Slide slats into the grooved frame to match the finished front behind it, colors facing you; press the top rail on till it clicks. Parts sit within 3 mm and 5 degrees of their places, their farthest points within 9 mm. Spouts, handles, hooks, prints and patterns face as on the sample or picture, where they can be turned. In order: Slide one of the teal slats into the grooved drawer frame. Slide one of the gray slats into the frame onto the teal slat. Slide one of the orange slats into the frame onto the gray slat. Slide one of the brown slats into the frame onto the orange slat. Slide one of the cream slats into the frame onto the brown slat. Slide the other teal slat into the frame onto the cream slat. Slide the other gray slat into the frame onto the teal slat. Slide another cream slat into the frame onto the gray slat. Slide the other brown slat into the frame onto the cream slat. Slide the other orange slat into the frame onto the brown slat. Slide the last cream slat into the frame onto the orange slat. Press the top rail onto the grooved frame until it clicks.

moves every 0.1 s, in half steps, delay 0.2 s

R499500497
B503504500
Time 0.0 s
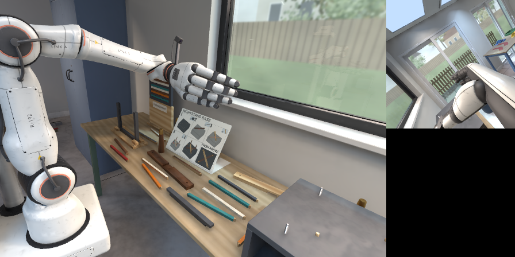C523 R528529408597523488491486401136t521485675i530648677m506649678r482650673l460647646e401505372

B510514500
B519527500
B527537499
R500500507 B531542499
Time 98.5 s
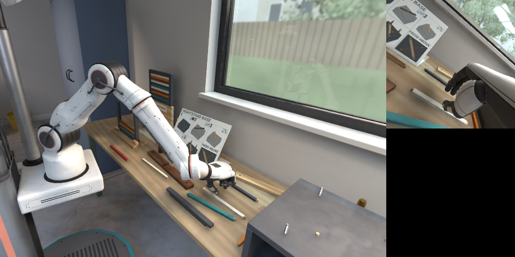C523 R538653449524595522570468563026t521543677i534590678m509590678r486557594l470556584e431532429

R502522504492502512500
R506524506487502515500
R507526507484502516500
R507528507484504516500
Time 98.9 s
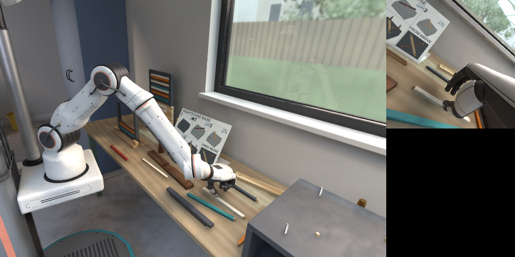C523 R538657449518597517573475564026t521543677i534590678m509590678r486557594l470556584e432533430

R506532506488502511500
R501536503492500504500
R498530499
R498518499
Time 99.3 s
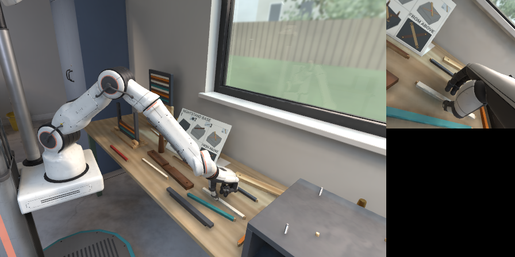C523 R539665450507599508576489565026t521543677i534590678m509590678r486557594l470556584e436536433

R497508501
hold
hold
hold
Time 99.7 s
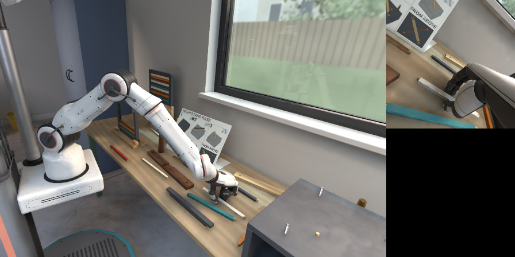C523 R539669450508599507576490565026t521543677i534590678m509590678r486557594l470556584e438539433

R497502501t500505500i500494500m500494500
R497504501t500511500i500490500m500489500
Rt501510498i499496499m500496499r500501499l501500499
Rt502523492i498490496m499490495r500500496l501501497
Rt503529489i497487495m499487493r500500496l501501496
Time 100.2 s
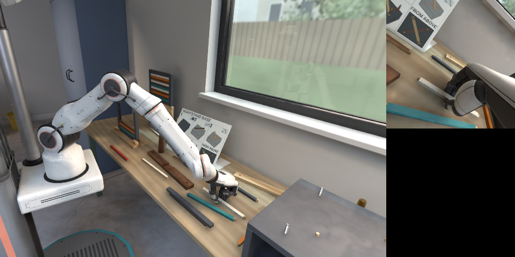C523 R539669450508599507576490565012t521549677i534582678m509583678r486557594l470556584e438539433

Rt504531488i497482494m499483493r500500496l501501496
R498500499t504532487i497482493m499483492r500500496l501501497
R498500499r500500496l500501497
R498492499i497483493m499484492r500501496l500501497
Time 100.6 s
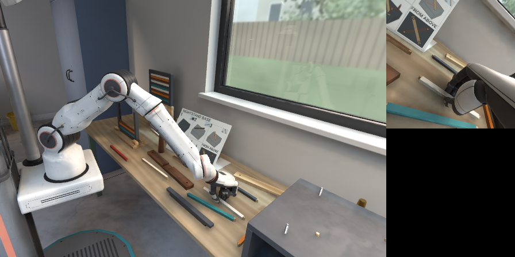C523 R539670450508599507576490565007t521553675i533582677m509582677r486557589l470557579e438539433

R497482501t503531488i497484494m499485493r499501496l500501497
R495466504t503530488r499501496l500501497
R492454509t503529488i498485494m499486493r499501496l500501497
R482444524t503527489
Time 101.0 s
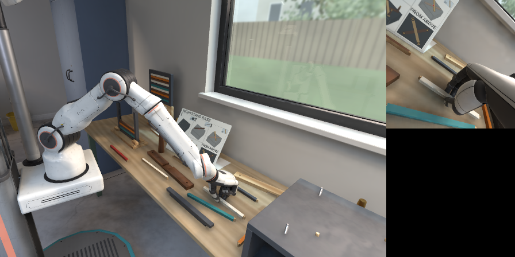C523 R539667450508599507576490565007t521553676i533582677m508582677r486558584l470558575e437538433

R472436541t503526490i498486495m500487494r500502498
R462430556500500500500t502525490i498487495l500500499
R454426565m499488494r500502499
R450424567503500499500
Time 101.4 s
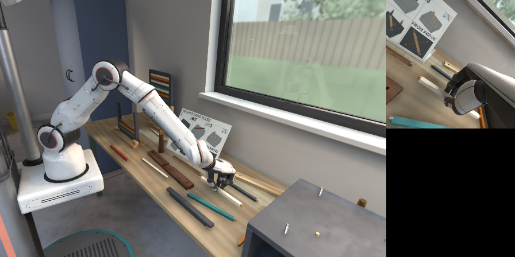C523 R535655456508599507576489564007t521553676i533581677m509582677r486559580l469559573e431530436

R451426568t502524491r499502499
R450428570
R450430570501500498500
R449432569
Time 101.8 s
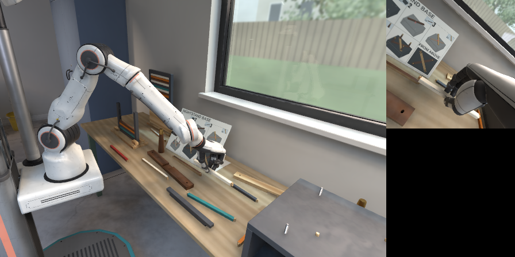C523 R525639471509599508576488564008t521553676i534581677m508582677r485561579l469559572e416518443

R449432569503498499500
R450432570503498499500
R447432571504500498500
R446434572504500498500
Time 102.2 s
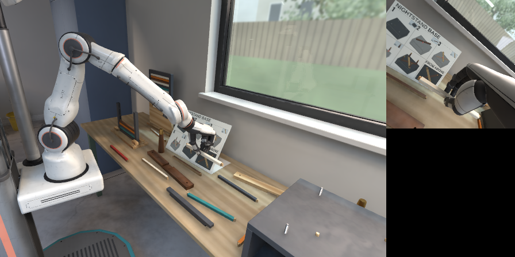C523 R514625486511599509576486564008t521553676i534581677m508582677r485561579l469559572e400511448

R447436571504498498500
R446436572504498498500
R445438571
R445438571504500498500
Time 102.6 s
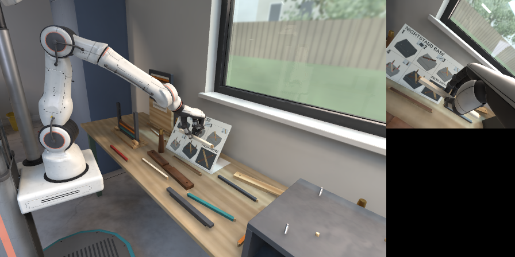C523 R502610502514598511575483564008t521553676i534581677m508582677r485561579l469559572e385506449

R442438572504500498500
R440440571504498498500
R438442574505498496500
R439446572506500494500
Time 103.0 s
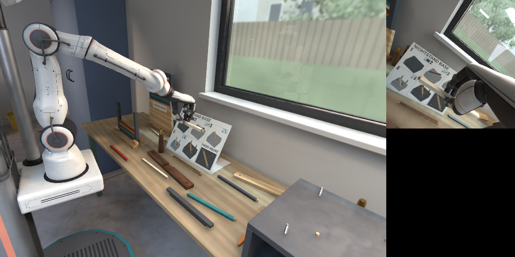C523 R490597518516598512575480563008t521553676i534581677m508582677r485561579l469559572e372505447

R435448574508500496500
R432454572509498497500
R429458573509498497500
R426462573510500500500
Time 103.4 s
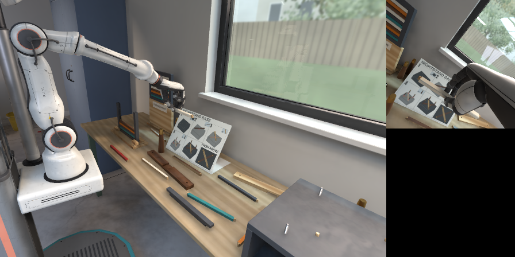C523 R477586534520597516574474563008t521553676i534581677m508582677r485561579l469559572e363505441

R425470572512500501500
R420480572512498503500
R417488572510498507500
R418498568509498508500
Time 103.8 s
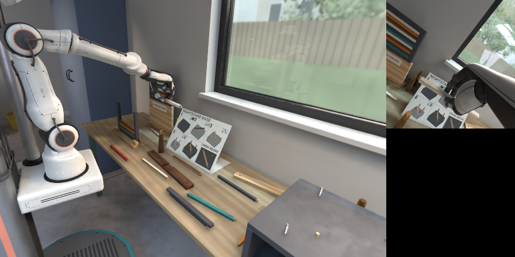C523 R461579551522595522573469561008t521553676i534581677m508582677r485561579l469559572e361506436

R418506568509498508500
R417514565506498509500
R417522562504498508500t501525490
R417528562504498508500
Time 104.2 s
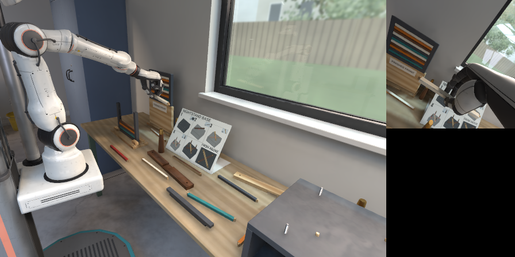C523 R443578566518594528574468559008t521553676i534581677m508582677r485561579l469559572e364506435

R419528563504498508500
R419532566
R420534564
R419534563498500499500
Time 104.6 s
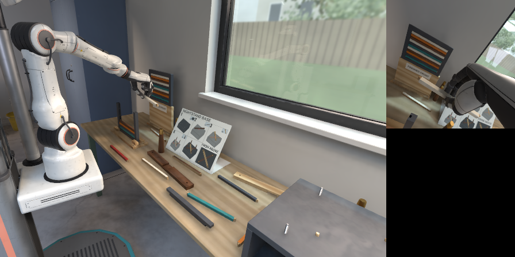C523 R425584581514594530575470559008t521553676i534581677m508582677r485561579l469559572e368505441

R420536562496500495500
R420538564495498489500
R420540564493498488500
R420540564493500488500
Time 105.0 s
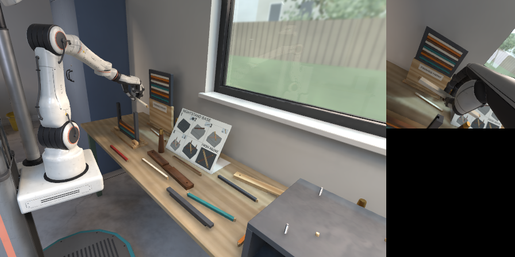C523 R407592595517595528575469559008t521553676i534581677m508582677r485561579l469559572e370505455

R423540561495500487500
R433536553497498491500t501526490i497486495m500487494
R446528541499498494500
R465518527
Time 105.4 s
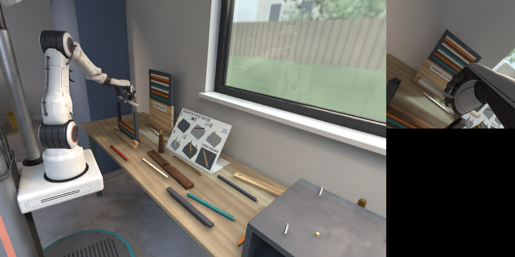C523 R390601609527594522571465561008t521553676i534581677m508582677r485561579l469559572e366510475

R477510516
R491504506
Rt501525491i498487495m499488495
hold
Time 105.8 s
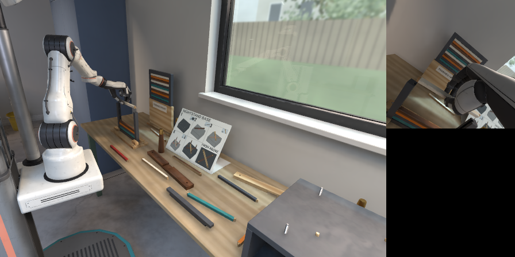C523 R383605615528593522570464561007t520553676i533581677m509582677r485561579l469559572e362514484

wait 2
Rt501523491i497488495
R502498497
R503498495
hold
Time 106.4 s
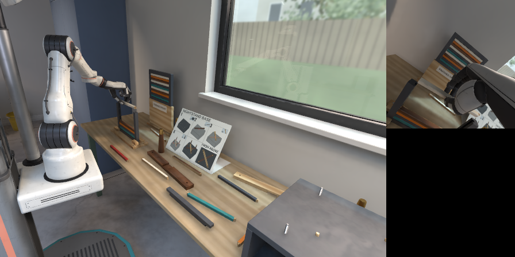C523 R383605615528593523570464561008t520552676i533581677m509582678r485561579l469559572e362514484

Rt502525490
hold
hold
R501506498496504499500
